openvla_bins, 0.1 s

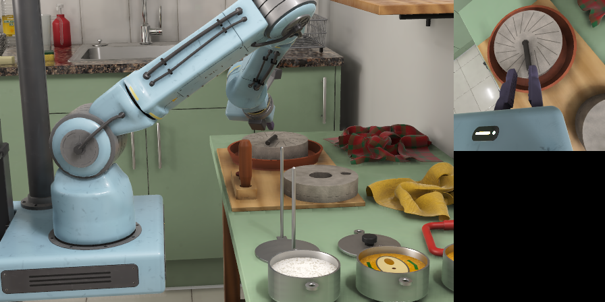R 95 -61 1742, 28 40 87, 94 7 -33, 21. Camera 1285, -2 -97 -26

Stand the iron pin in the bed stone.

130 132 132 128 128 128 74
